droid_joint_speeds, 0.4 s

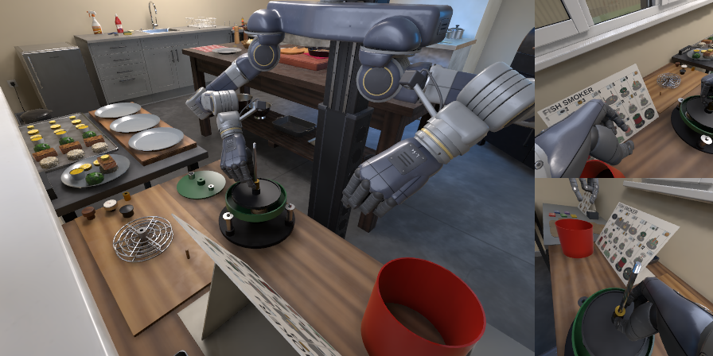R joints 45 52 -93 119 54 -62 38, 343 33 141, -26 32 -91, 76 65 1, 6, tips 16 33 124, 15 62 125, 7 45 63, -10 43 56, -22 42 51. L joints 104 87 -77 107 117 -69 -4, 370 350 280, -8 -37 -93, -98 21 0, 9, tips 15 -30 124, 15 -64 126, 6 -44 74, -10 -40 66, -21 -39 60. Torso joints 595. Base. Camera 741 526 582, -56 -61 -56, -74 67 0

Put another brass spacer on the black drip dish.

[0.00, 0.00, 0.00, 0.00, 0.00, 0.00, 0.00, 0.89, 0.001, -0.023, 0.004, -0.002, 0.023, 0.004, 0.000, 0.000, -0.003, 0.000, 0.000, 0.000, -0.001, 0.000, -0.003, 0.00, 0.00, 0.00, 0.00, 0.00, 0.00, 0.00, 0.91, 0.000, 0.000, 0.000, 0.000, 0.000, 0.000, 0.000, 0.000, 0.000, 0.000, 0.000, 0.000, 0.000, 0.000, 0.000, 0.000, 0.000, 0.000, 0.000]
